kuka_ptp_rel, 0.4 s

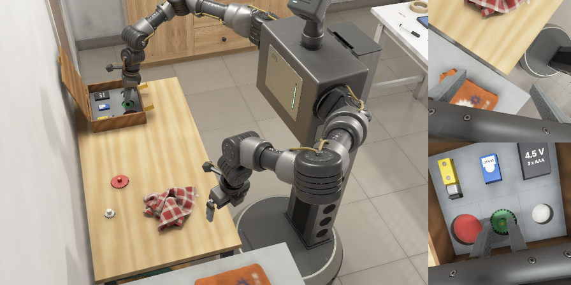R joints 94 62 -119 85 -53 -3 -59, 552 -534 862, 25 -3 -97, -12 -99 0, 26. L joints 118 43 -122 127 -60 8 -83, 441 252 1000, 4 -14 -99, -96 -27 0, 110. Torso joints 750. Base. Camera 802 1008 2111, -28 -65 -71, -92 39 1

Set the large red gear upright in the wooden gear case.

R: PTP_REL {A1 3.62, A2 -6.44, A3 1.82, A4 4.34, A5 -5.97, A6 -0.86, A7 10.27}
R: GRIP(39.8)
L: PTP_REL {A1 -0.01, A2 -0.13, A3 0.01, A4 -0.19, A5 0.00, A6 0.12, A7 -0.04}
